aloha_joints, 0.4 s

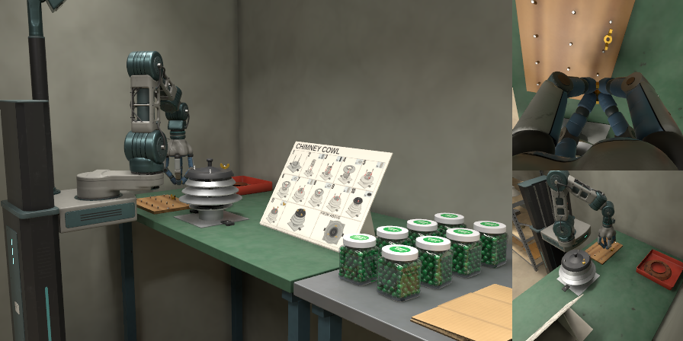R joints 39 -75 -4 135 0 49 71, 399 50 98, 1 1 -100, 82 -57 0, 9, tips 0 -15 157, 14 0 157, 0 14 157, -15 0 157. Torso joints 582. Base. Camera -610 -1707 437, 61 78 -15, 78 -62 -1
[0.677, -1.309, -0.078, 2.353, -0.002, 0.856, 1.239, 0.06, 0.000, -0.015, 0.157, 0.014, 0.000, 0.157, 0.000, 0.014, 0.157, -0.015, 0.000, 0.157, 0.582, 0.000, 0.000, 0.000]

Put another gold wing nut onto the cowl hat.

[0.825, -1.325, -0.265, 2.275, -0.001, 1.132, 0.379, 0.00, 0.000, -0.010, 0.155, 0.006, 0.000, 0.153, 0.000, 0.006, 0.153, -0.009, 0.000, 0.154, 0.582, 0.000, 0.000, 0.000]
